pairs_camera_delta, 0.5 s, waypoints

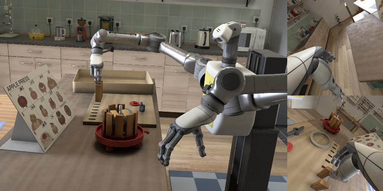R -256 -86 1771, -6 95 30, 3 31 -95, 21, tips 16 32 134, 26 69 136, 7 69 136, -11 43 71. L 107 163 864, -6 95 31, 92 -7 38, 104, tips 9 10 133, 25 -112 135, 6 -113 135, -11 -113 131. Camera 625, 6 -95 -31

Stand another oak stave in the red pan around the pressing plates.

R: position x=-1 y=+23 z=+7 grip=+1 thumb thumb_x=+0 thumb_y=+0 thumb_z=+0 index index_x=+0 index_y=+0 index_z=+0 middle middle_x=+0 middle_y=+0 middle_z=+0 ring ring_x=+0 ring_y=+0 ring_z=+0 | L: position x=+0 y=+0 z=+0
